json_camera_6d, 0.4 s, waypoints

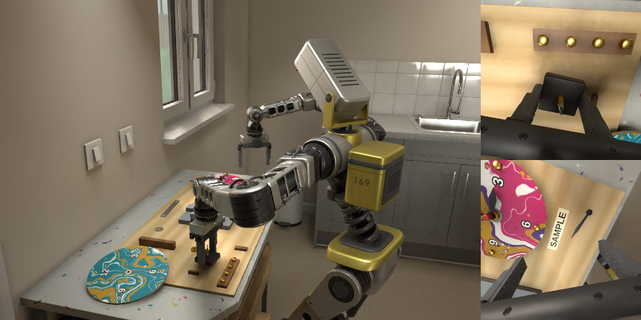R 58 12 1660, -1 95 30, 96 -7 26, 110. L -96 276 1143, -1 95 30, -43 27 -86, 55. Base. Camera 651, 1 -95 -30
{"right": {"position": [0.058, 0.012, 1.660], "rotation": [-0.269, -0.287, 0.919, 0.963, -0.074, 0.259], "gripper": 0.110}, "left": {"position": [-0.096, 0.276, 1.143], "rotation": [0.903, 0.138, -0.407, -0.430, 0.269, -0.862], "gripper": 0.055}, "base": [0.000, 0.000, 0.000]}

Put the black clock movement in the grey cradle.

{"right": {"position": [0.058, 0.012, 1.660], "rotation": [-0.269, -0.287, 0.919, 0.963, -0.074, 0.259], "gripper": 0.110}, "left": {"position": [-0.096, 0.223, 1.192], "rotation": [0.899, 0.139, -0.416, -0.439, 0.269, -0.857], "gripper": 0.045}, "base": [0.000, 0.000, 0.001]}
